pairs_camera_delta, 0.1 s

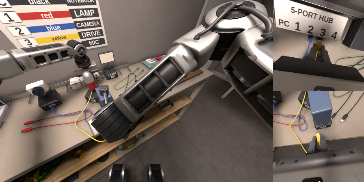R -115 107 374, -32 23 92, 83 -40 39, 11. L -280 -63 574, -6 61 79, 86 -36 35, 15. Base. Head 0 46. Camera 421, 0 -70 -72

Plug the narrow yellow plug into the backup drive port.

R: position x=+0 y=+0 z=+0 grip=-11 | L: position x=+0 y=+4 z=+2 grip=-15 | base forward=+0 left=+0 turn_left=+0.0 | head pan=-0.2 tilt=-0.1
